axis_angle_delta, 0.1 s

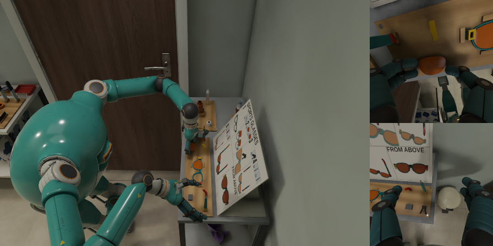R 551 -246 142, 76 9 -64, 11 -99 -1, 121, tips 0 -70 146, 12 69 147, -12 69 147. L 527 118 21, 0 1 -100, -29 -96 -1, 49, tips 0 34 130, 12 -32 131, -12 -32 131. Camera 529 -755 1010, -2 72 -69, 100 1 -2

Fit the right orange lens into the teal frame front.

right position: 0.0 0.0 0.0; gripper: 11.9; thumb: 0.0 0.3 0.0; index: 0.0 -0.1 0.0; middle: 0.0 -0.1 0.1
left position: -0.1 0.1 -1.0; rotation: 0.24 -0.47 -0.85 0.1; thumb: 0.0 0.0 0.0; index: 0.0 0.0 0.0; middle: 0.0 0.0 0.0
